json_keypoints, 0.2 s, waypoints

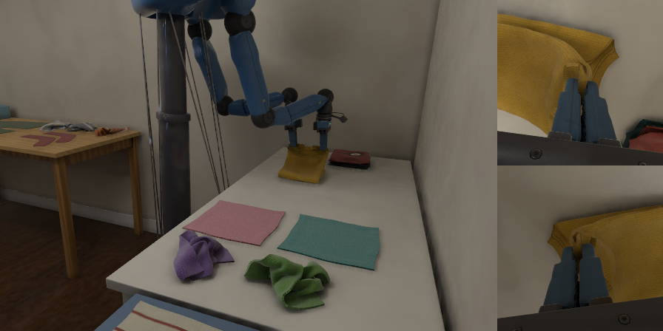R 509 -219 931, 4 -4 -100, -74 -67 0, 8. L 417 -116 930, 10 -11 -99, 74 67 0, 8. Base. Camera -512 -1452 1287, 44 85 -28, 89 -45 2
{"right": {"points": [505.3, -214.5, 1050.4, 519.8, -209.5, 930.6, 499.1, -228.3, 930.5]}, "left": {"points": [405.0, -103.0, 1048.9, 427.3, -106.5, 930.3, 406.7, -125.0, 930.2]}, "base": [0.0, 0.0, 0.000]}

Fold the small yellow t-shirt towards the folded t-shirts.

{"right": {"points": [506.2, -213.1, 1050.4, 520.2, -208.7, 930.6, 500.4, -226.7, 930.6]}, "left": {"points": [405.9, -101.8, 1048.7, 427.8, -105.7, 930.0, 407.8, -123.6, 929.9]}, "base": [0.1, 0.1, 0.000]}
